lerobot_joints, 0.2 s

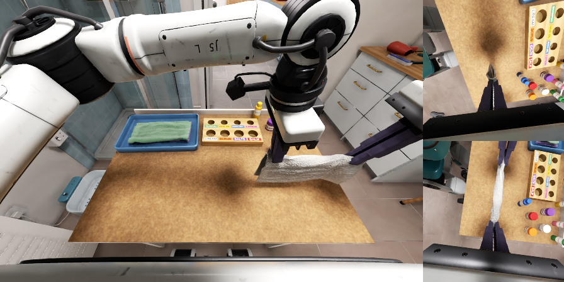R joints 102 88 -82 120 -70 98 -53, 337 -350 183, 4 22 -98, 100 -2 3, 4. L joints 101 -6 -81 89 -82 85 5, 342 -160 183, 2 -21 -98, 100 -3 3, 4. Torso joints 288. Base. Head 0 50. Camera 147 0 473, 64 0 -76, 0 -100 0
{"right_j1.pos": 102.3, "right_j2.pos": 87.9, "right_j3.pos": -81.8, "right_j4.pos": 120.3, "right_j5.pos": -69.7, "right_j6.pos": 98.3, "right_j7.pos": -52.6, "right_grip.pos": 3, "left_j1.pos": 100.8, "left_j2.pos": -5.5, "left_j3.pos": -81.5, "left_j4.pos": 89.3, "left_j5.pos": -81.7, "left_j6.pos": 85.4, "left_j7.pos": 4.7, "left_grip.pos": 3, "t1.pos": 287.9, "forward.pos": 0.0, "left.pos": 0.0, "turn_left.pos": 0.0, "pan.pos": -0.1, "tilt.pos": 49.9}

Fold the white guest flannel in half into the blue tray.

{"right_j1.pos": 102.3, "right_j2.pos": 87.8, "right_j3.pos": -81.8, "right_j4.pos": 120.5, "right_j5.pos": -69.7, "right_j6.pos": 98.2, "right_j7.pos": -52.4, "right_grip.pos": 2, "left_j1.pos": 100.9, "left_j2.pos": -5.5, "left_j3.pos": -81.5, "left_j4.pos": 89.4, "left_j5.pos": -81.8, "left_j6.pos": 85.4, "left_j7.pos": 4.7, "left_grip.pos": 1, "t1.pos": 288.0, "forward.pos": -0.2, "left.pos": 0.0, "turn_left.pos": 0.0, "pan.pos": -0.1, "tilt.pos": 49.9}
